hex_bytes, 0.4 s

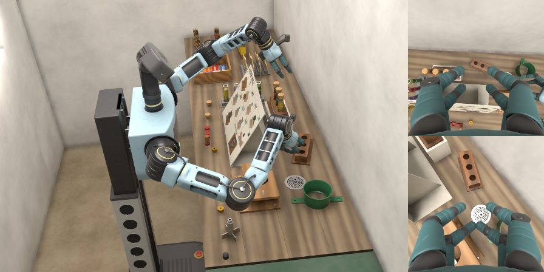R 249 1191 1476, 28 85 45, 85 0 -52, 34, tips 19 -25 131, 19 25 131, -19 7 127, -19 -7 126. L 245 972 1705, 50 87 6, 11 0 -99, 39, tips 19 27 131, 19 -28 131, -19 -27 131, -19 27 131. Base. Camera 2175, -5 60 80, 100 8 0

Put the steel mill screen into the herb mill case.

76586B9DD9307FE618B2C80080080080080080080090484D8006F6850800800800800800800A77800800800800800800800800800800800800800800800
